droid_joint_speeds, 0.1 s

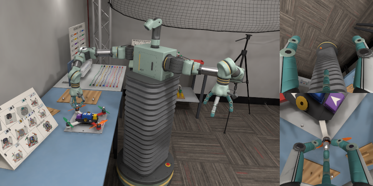R joints 86 51 -106 96 -119 85 -112, 498 -316 81, 0 0 -100, 67 -74 0, 30, tips 0 -23 147, 20 11 147, -20 11 146. L joints 93 110 -70 113 -138 143 -43, 204 579 304, 0 0 -100, 99 15 0, 142, tips 0 82 147, 71 -41 147, -71 -41 147. Torso joints 409. Base. Camera 1245 873 810, -71 -57 -41, -65 76 6

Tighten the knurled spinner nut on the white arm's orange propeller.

[0.16, -0.04, -0.27, 0.01, 0.14, -0.19, -2.14, 0.85, 0.000, 0.026, 0.000, -0.020, -0.011, 0.000, 0.020, -0.011, 0.000, 0.00, 0.00, 0.00, 0.00, 0.00, 0.00, 0.00, 0.00, 0.000, 0.000, 0.000, 0.000, 0.000, 0.000, 0.000, 0.000, 0.000, 0.000, 0.000, 0.000, 0.00]
